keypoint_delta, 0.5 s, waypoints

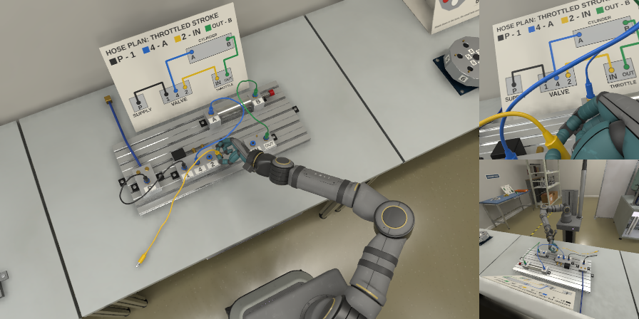R -22 1095 465, -86 50 -11, -14 -1 99, 2, tips 15 28 90, 15 47 92, 5 38 53. Camera 2048, 4 92 38, 100 -4 0

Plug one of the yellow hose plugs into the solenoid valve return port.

R481536505475444512478447503t502512494i503488492m500500500
